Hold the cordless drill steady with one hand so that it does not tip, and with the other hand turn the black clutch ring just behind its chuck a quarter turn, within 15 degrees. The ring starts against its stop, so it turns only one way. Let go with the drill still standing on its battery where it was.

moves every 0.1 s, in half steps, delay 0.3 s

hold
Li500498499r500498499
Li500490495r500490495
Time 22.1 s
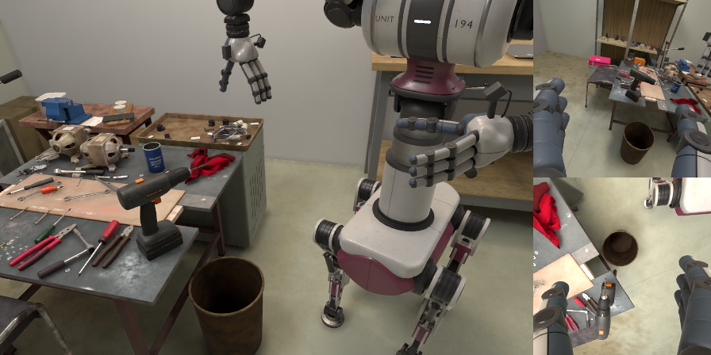C533 R482583496500600500579500439126t500425645i523574647m500574647r477574647e531467471 L562574390403517516514490598126t500576645i523426647m500426647r477426647e684520369

Li500486493r500486493
Li500480489r500480489
Li500485491r500485491
Li500487491r500487491
Li500491493r500491493
hold
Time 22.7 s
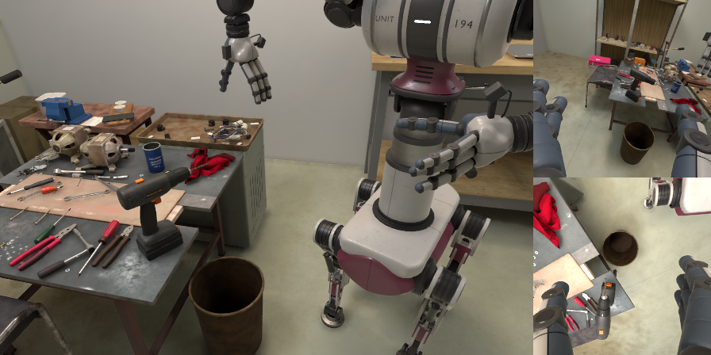C533 R482583496500600500579500439126t500425645i523574647m500574647r477574647e531467471 L562574390403517516514490598126t500576645i523409638m500426647r477409638e684520369

Rt500501500i500499500m500499500r500499500 Li500497497r500497497
R500500500500514500500t500509500i500491500m500491500r500491500
R500500500500536500500t500512500i500488500m500488500r500488500 Li500499499r500499499
R500500500500562500500t500511499i500489499m500489499r500489499 Li500498498r500498498
R500500500500584500500t500508499i500490499m500490499r500490499e505518476
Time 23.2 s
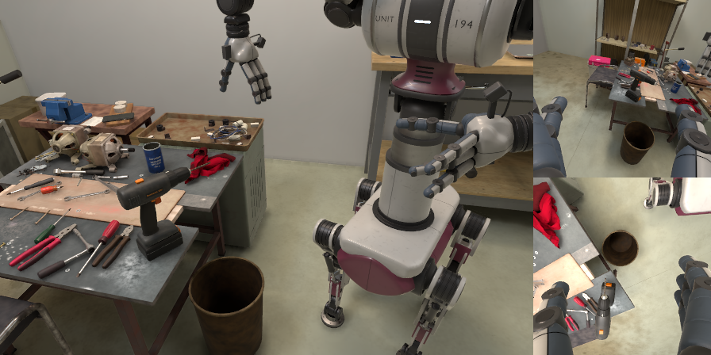C533 R482583496500600500578500438126t500425645i523573647m500573647r477573647e531467471 L562574390403517516514490598126t500576645i523399630m500426647r477399630e684520369

R500500500500598500500t500507500i500489500m500489500r500489500e503510487 Li500497497r500497497
R500500500500606500500t500506500i500488500m500488500r500488500e502504494
R500500500500610500500t500507500i500495500m500495500r500495500e501502498 Li500496496r500496496
R500500500500610500500t500507500i500495500m500495500r500495500e500500500
R500500500500610500500t500508499i500496500m500496500r500496500e499496504 Li500497498r500497498
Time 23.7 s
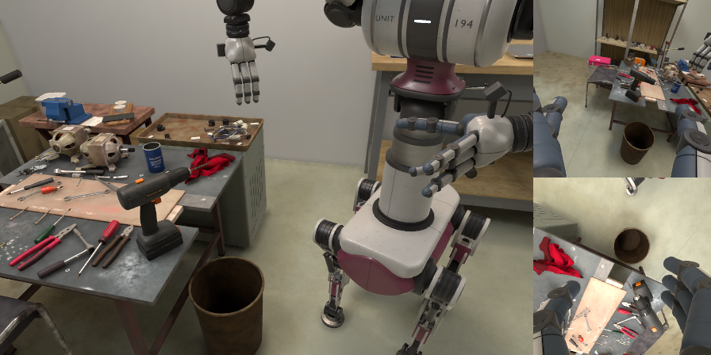C533 R482583496500600500520500402096t500440645i523554647m500554647r477554647e533471465 L562574390403518516514490598126t500576645i523400632m500426647r477400632e684520369

R500500500500612500500t500502500i500499500m500499500r500499500e499498502
R500500500500612500500t500506500i500494500m500494500r500494500e500502497
R500500500500610500500t500502500i500498500m500498500r500498500e500500500
R500500500500602500500t500505500i500499500m500499500r500499500e500500500
R500500500500590500500t500509500i500496500m500496500r500496500e500500500
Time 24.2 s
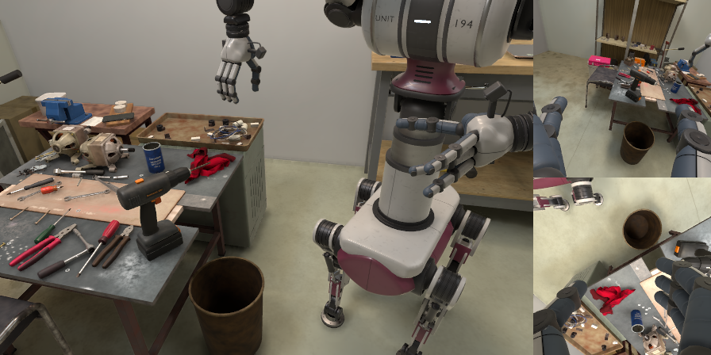C533 R482583496500600500427500432082t500447645i523548647m500548647r477548647e533471465 L562574390403517516514490598126t500576645i523398630m500426647r477398630e684520369

R497502497493566508500t500517499i500492500m500492500r500492500
R490504494484540518500t500501500i500501500m500501500r500501500
R478508489479522524500t500496500
R466512484478518526500
R458516479478520526500
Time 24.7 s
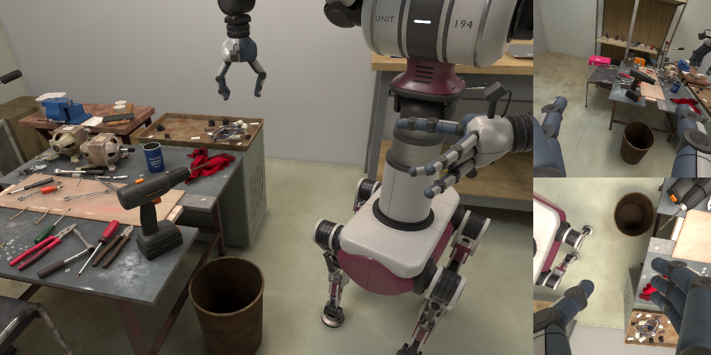C533 R481583495496600497400496504064t500459645i523541647m500541647r477541647e533471465 L562574390403517516514490598126t500576645i523398629m500426647r477398629e684520368

R457518473478520526500
R460522470478520526500
R460524470479522524500
R460524467479524524500
R462526464479524524500
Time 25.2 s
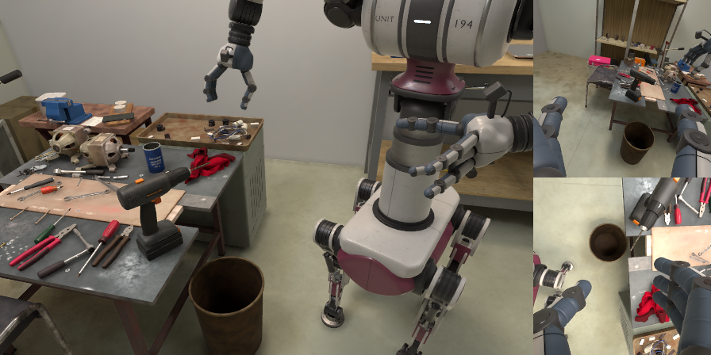C533 R471587489472594480406477525075t500453645i523546647m500546647r477546647e525466476 L562574390403517516514490598126t500576645i523398629m500426647r477398629e684520369

R468528464480524525500
R471530464479526524500e502576428
R473532461480526523500e502566443
R473532458482528521500e500552460
R475530459482530521500e498548469
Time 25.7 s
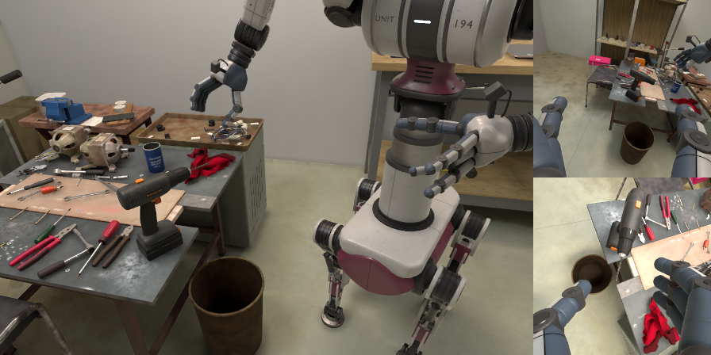C533 R461594480448581473421465550075t500453645i523546647m500546647r477546647e520479464 L562574390403518516514490598126t500576645i523398629m500426647r477398629e684520369

R479530460483530520500e500540473
R482530460484530518500e497538479
R482530460484532518500e493536483
R483526461487532518500e499532483
R485528463488534516500e496536486
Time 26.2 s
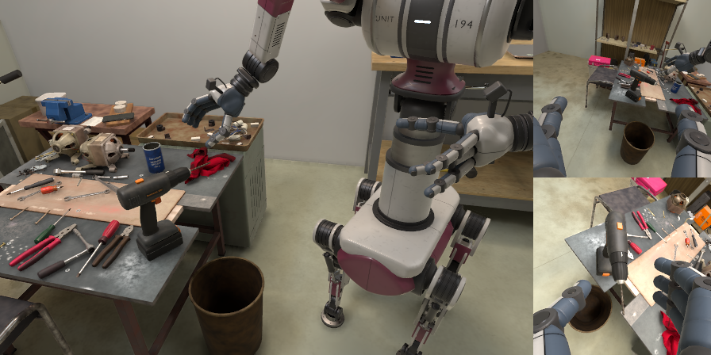C533 R454602470428566478444463574075t500453645i523546647m500546647r477546647e520493453 L562574390403518516514490598126t500576645i523398629m500426647r477398629e684520369

R486526461488534516500e495534488
R485522463488534516500e487530494
R485520466490534518500e477534499
R486522467493536517500e474540499
R486522467494536516500
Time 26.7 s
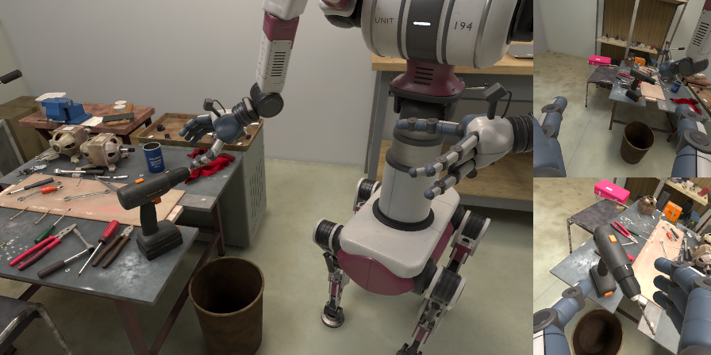C533 R450609459414551496475466591075t500453645i523546647m500546647r477546647e519502449 L562574389403518516514490598126t500576645i523398629m500426647r477398629e685521369

R488518468494534516500
R488514471493534517500
R487512473494534519500
R487514473495534517500
R487512475496532520500
